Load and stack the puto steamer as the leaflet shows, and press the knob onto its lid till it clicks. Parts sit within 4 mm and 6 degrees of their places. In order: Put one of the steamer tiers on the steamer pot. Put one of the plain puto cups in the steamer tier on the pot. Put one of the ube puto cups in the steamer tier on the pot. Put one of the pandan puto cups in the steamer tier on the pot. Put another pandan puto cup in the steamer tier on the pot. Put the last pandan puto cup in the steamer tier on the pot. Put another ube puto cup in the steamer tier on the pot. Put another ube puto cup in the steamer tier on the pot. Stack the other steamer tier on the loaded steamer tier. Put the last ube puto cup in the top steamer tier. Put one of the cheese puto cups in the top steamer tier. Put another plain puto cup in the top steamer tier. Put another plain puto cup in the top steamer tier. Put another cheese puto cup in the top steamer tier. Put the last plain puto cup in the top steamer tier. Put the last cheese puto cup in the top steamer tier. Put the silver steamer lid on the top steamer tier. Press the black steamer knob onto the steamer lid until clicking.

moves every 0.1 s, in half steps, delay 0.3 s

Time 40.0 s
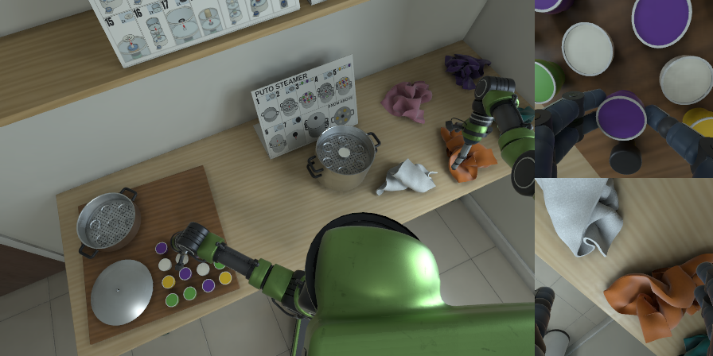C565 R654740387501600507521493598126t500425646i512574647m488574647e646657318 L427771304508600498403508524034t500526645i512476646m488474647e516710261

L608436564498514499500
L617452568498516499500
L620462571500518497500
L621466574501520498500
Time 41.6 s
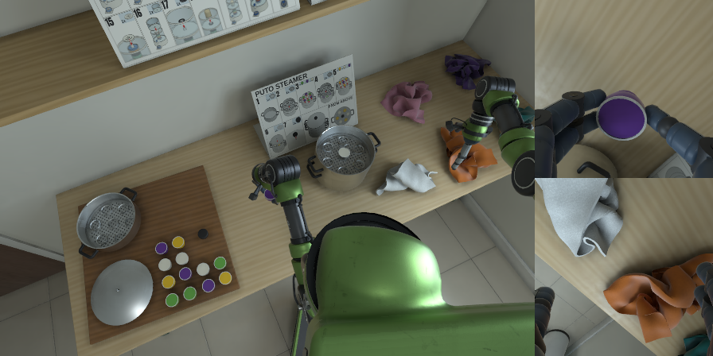C565 R654740387501600507521493598126t500425646i512574647m488574647e646657318 L495741346507600493421509560034t500526645i512476646m488474647e525711259

L625480575501524498500
L625484575501524498500
L625488575500524497500
L625492575500522497500
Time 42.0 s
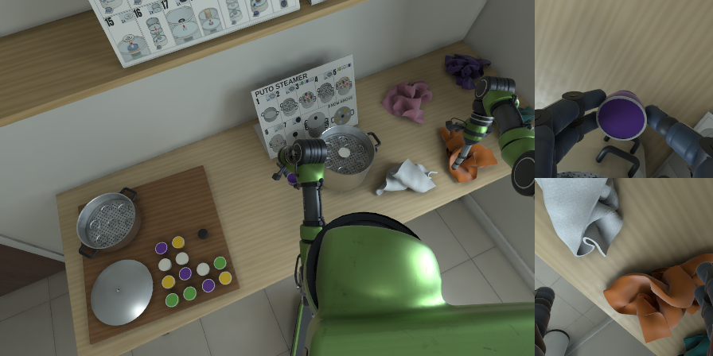C565 R654740387501600507521493598126t500425646i512574647m488574647e646657318 L514738359506600492430510570034t500526645i512476646m488474647e525710268

L624494576500522497500
L624496576501520498500
L622496575501520498500
L623496574501518498500
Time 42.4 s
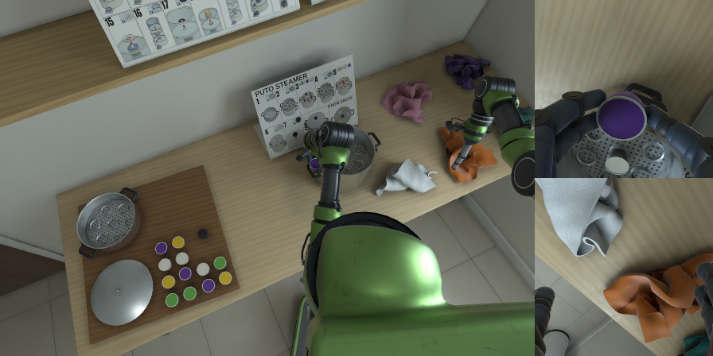C565 R654740387501600507521493598126t500425646i512574647m488574647e646658318 L534736371505599491439510579034t500526645i512476646m488474647e529708280

L623496574501518498500t500490498i500508498
L622498572500516497500m500510498
L618502571501514498500
L602508561501512498500t500490498i500507498m500509498
